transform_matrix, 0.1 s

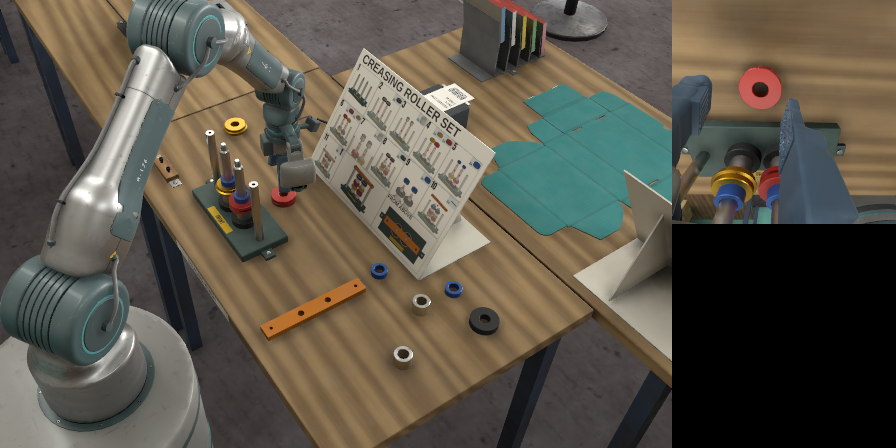R 594 209 71, -2 -1 -100, -44 -90 2, 69. Base. Camera -122 -680 1111, 49 50 -71, 72 -70 0
matrix: 0.896 -0.444 -0.021 0.594 -0.445 -0.896 -0.009 0.209 -0.015 0.017 -1.000 0.071; gripper: 0.069
base: 0.000 0.000 0.000

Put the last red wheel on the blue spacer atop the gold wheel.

matrix: 0.894 -0.449 -0.013 0.594 -0.449 -0.894 -0.008 0.209 -0.008 0.012 -1.000 0.055
